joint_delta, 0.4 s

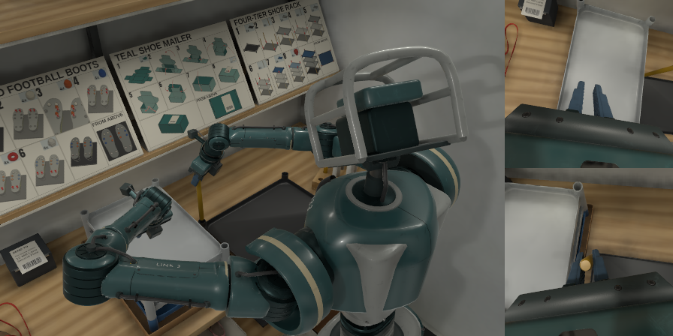R joints 77 11 -78 61 60 -70 32, 650 -26 233, 42 14 -90, 32 -95 0, 15. L joints 106 52 -119 110 62 -54 66, 543 230 260, 54 -4 -84, -7 -100 0, 18. Torso joints 506. Base. Camera -310 601 1127, 60 -53 -60, -67 -74 -1

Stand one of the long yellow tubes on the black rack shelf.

R492497500484497512490485 B500500500
